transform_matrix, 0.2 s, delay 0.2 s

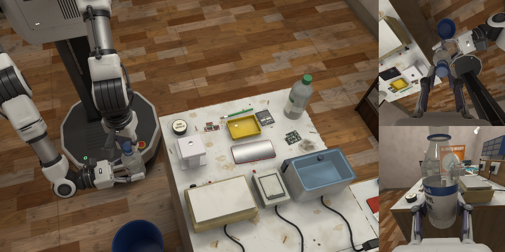R 636 146 913, 0 100 1, 100 0 -1, 55. L 636 136 1051, 0 0 -100, -48 -88 0, 28. Camera 1108 192 1825, -53 13 -84, 26 97 -1
right matrix: 0.008 1.000 0.001 0.636 -0.012 -0.001 1.000 0.146 1.000 -0.008 0.012 0.913; gripper: 0.055
left matrix: 0.879 -0.478 -0.003 0.636 -0.478 -0.879 -0.003 0.136 -0.001 0.004 -1.000 1.051; gripper: 0.028

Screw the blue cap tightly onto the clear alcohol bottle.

right matrix: 0.000 1.000 0.000 0.635 -0.003 0.000 1.000 0.147 1.000 0.000 0.003 0.914; gripper: 0.046
left matrix: 0.879 -0.477 -0.002 0.634 -0.477 -0.879 -0.002 0.135 -0.001 0.002 -1.000 1.049; gripper: 0.000
